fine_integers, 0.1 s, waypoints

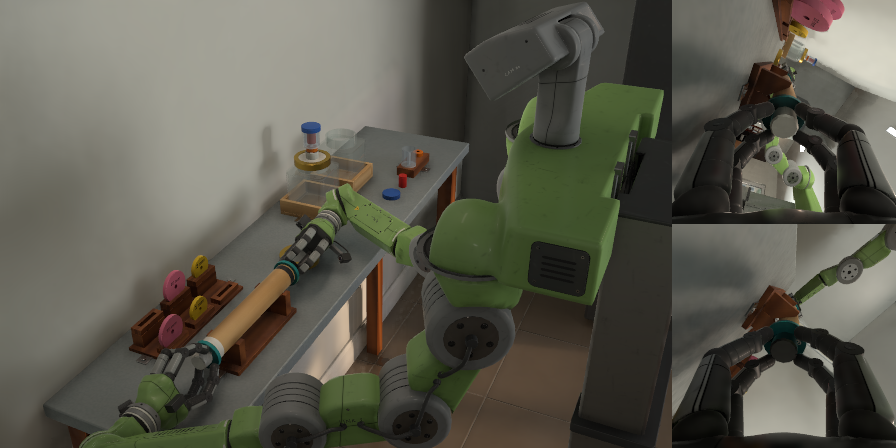R 569 -167 65, -1 99 -11, -65 8 76, 22, tips 19 -19 146, 18 19 146, -18 19 146, -18 -19 146. L 566 166 65, 1 -100 0, 41 0 91, 22, tips 18 19 147, 18 -19 146, -18 -19 147, -18 19 146. Base. Camera -152 1009 955, 40 -77 -50, -89 -45 -2
56877,-16663,6483,-7108,19249,17291,2176,1858,-1869,14629,1842,1907,14641,-1842,1870,14632,-1842,-1899,14605,56556,16641,6478,15438,3360,-3220,2191,1831,1910,14665,1842,-1880,14649,-1842,-1888,14669,-1842,1886,14648,0,0,0

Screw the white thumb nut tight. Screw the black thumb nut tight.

56968,-16722,6481,-7082,19254,17317,1159,1858,-1469,14629,1842,1407,14641,-1842,1470,14632,-1842,-1491,14604,56600,16609,6410,15431,3337,-3200,1036,1831,1266,14667,1842,-1381,14649,-1842,-1274,14673,-1842,1386,14648,48,-34,0
